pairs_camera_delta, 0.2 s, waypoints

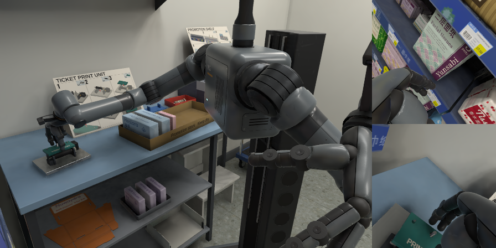R -505 79 1010, -1 91 41, -74 -29 60, 52, tips 17 10 124, 26 79 125, 6 79 124, -13 40 66. L 97 89 289, -91 32 26, -7 -73 68, 96, tips 17 13 122, 29 -106 123, 6 -107 125, -18 -107 121. Camera 542, 0 -92 -39

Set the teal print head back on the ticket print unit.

R: position x=+0 y=-12 z=-4 rotation rx=-0.3 ry=-0.1 rz=+0.0 grip=-2 thumb thumb_x=+0 thumb_y=+3 thumb_z=+0 index index_x=+0 index_y=+1 index_z=+0 middle middle_x=+0 middle_y=+0 middle_z=+0 ring ring_x=+0 ring_y=+0 ring_z=+0 | L: position x=+0 y=+0 z=+0
